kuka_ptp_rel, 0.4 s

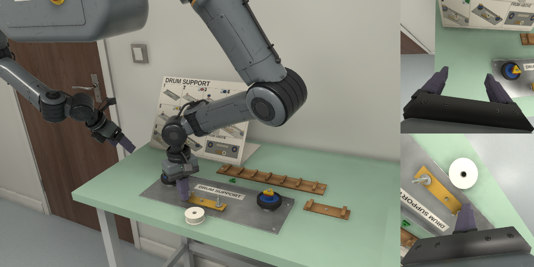R joints 3 37 -67 106 -43 -66 55, 156 -128 36, 0 -1 -100, -83 55 -1, 0. L joints 17 52 -102 119 45 -51 -137, 250 156 119, 54 -16 -83, -28 -96 0, 85. Torso joints 688. Base. Camera -599 -604 608, 81 43 -39, 44 -89 -8

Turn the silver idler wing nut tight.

R: PTP_REL {A1 -0.83, A2 -4.21, A3 6.01, A4 -1.47, A5 -8.02, A6 -2.12, A7 2.17}
L: PTP_REL {A1 -0.09, A2 -0.13, A3 -0.07, A4 -0.04, A5 0.19, A6 0.00, A7 -0.12}
